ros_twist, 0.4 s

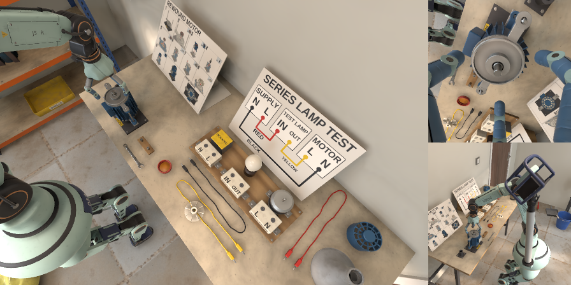R 388 183 197, -1 -1 -100, 100 -3 -1, 100, tips 0 -58 146, 50 29 147, -50 29 146. Base. Camera 328 -475 865, 28 33 -90, 76 -65 0

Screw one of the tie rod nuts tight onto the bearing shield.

twist: {linear: {x: -0.021, y: -0.115, z: 0.029}, angular: {x: 0.00, y: 0.00, z: 0.83}}
gripper: {position: 0.058}
thumb: {thumb_x: 0.000, thumb_y: 0.039, thumb_z: -0.022}
index: {index_x: -0.033, index_y: -0.019, index_z: -0.021}
middle: {middle_x: 0.035, middle_y: -0.021, middle_z: -0.023}
cmd_vel: {linear: {x: 0.000, y: 0.000}, angular: {z: 0.000}}
